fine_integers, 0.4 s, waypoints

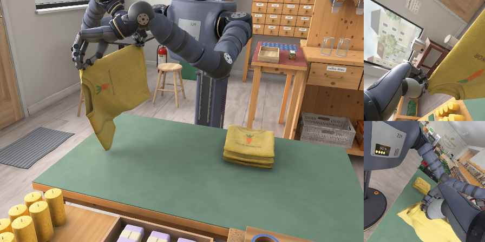R 376 -52 350, -7 17 -98, -37 91 18, 0, tips 17 47 121, 18 60 126, 4 54 125, -13 49 122, -27 52 110. L 735 91 349, 49 -9 -87, -35 89 -29, 0, tips 17 -48 121, 22 -61 127, 4 -50 123, -13 -50 122, -28 -52 110. Base. Camera 1229 832 583, -72 -55 -43, -62 78 3
37646,-5190,35025,5856,-30406,-2815,0,1677,4652,12130,1763,6034,12639,424,5410,12507,-1290,4948,12172,-2721,5177,10959,73485,9058,34919,-5787,25794,-2737,0,1660,-4828,12069,2242,-6064,12666,384,-5036,12305,-1258,-4973,12204,-2789,-5150,10961,0,0,0

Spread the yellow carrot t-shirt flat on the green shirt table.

39800,-11136,37025,5843,-30382,-2816,0,1965,7231,10641,1989,3552,11611,475,4580,12059,-1283,4912,12156,-2795,5239,10957,75639,3112,36919,-5995,25246,-3334,0,2009,-7118,10699,1960,-3628,11644,461,-4436,11996,-1257,-5038,12202,-2772,-5330,10962,-1,0,1
